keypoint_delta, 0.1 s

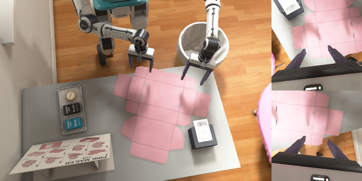R 54 1233 576, 3 99 -15, -96 7 26, 100. L 340 1231 502, -15 94 -31, -96 -7 26, 100. Base. Camera 2083, 2 94 33, 100 -2 0

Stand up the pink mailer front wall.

R501500501500499500500499499 L501500501500500500500500500 B499500502
